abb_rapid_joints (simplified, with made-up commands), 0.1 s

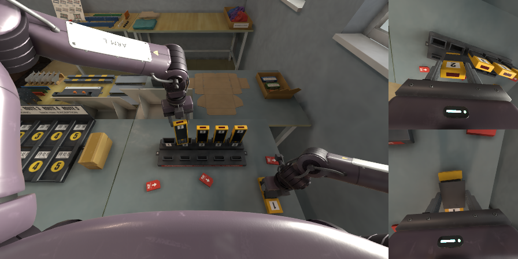R joints 84 83 -126 126 -55 -30 -56, 281 -345 898, 6 -10 -99, 3 -99 10, 57. L joints 120 12 -128 93 -57 28 2, 505 61 1086, 0 0 -100, 23 -97 -1, 58. Torso joints 853. Base. Head 0 54. Camera 129 -3 1554, 58 0 -81, 0 -100 0
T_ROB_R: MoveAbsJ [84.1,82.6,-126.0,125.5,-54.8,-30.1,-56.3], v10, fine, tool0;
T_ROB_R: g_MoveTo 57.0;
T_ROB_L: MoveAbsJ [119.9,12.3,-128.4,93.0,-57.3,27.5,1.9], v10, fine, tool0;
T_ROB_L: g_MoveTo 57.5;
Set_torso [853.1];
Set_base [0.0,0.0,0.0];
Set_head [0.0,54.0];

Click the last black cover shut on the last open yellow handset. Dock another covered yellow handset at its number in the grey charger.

T_ROB_R: MoveAbsJ [84.0,82.5,-126.1,125.6,-54.8,-30.2,-56.2], v10, fine, tool0;
T_ROB_R: g_MoveTo 47.3;
T_ROB_L: MoveAbsJ [119.2,9.6,-128.9,90.7,-55.5,25.5,-7.8], v200, fine, tool0;
T_ROB_L: g_MoveTo 48.2;
Set_base [0.0,-0.1,0.0];
